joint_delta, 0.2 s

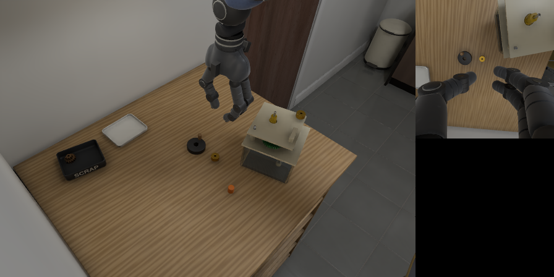R joints 137 20 -128 107 -59 37 -5, 717 -62 221, 0 0 -100, -100 3 0, 30, tips 0 -27 176, 15 26 178, -15 26 178. Torso joints 592. Base. Camera 386 428 754, 41 -53 -74, -77 -63 3

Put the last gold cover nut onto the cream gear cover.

R491485469510547475288499t500500500i500501499m500500500 T499 B500500500
